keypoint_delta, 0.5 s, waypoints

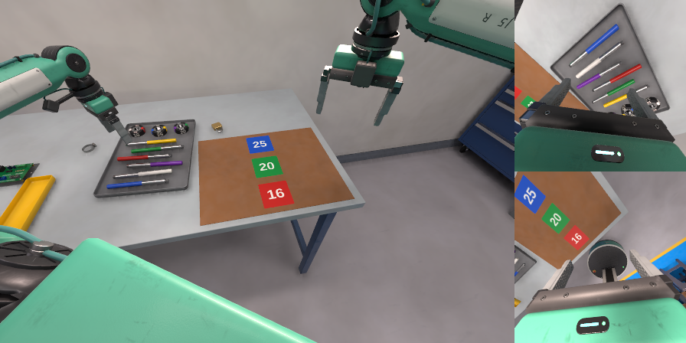R 195 255 406, 0 100 0, 93 0 -37, 110. L -428 410 537, 13 99 -2, -77 12 62, 110. Camera 581, 0 74 68, 100 0 0

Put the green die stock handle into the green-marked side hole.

R500500500500500500500500500 L503600580545491543422511457
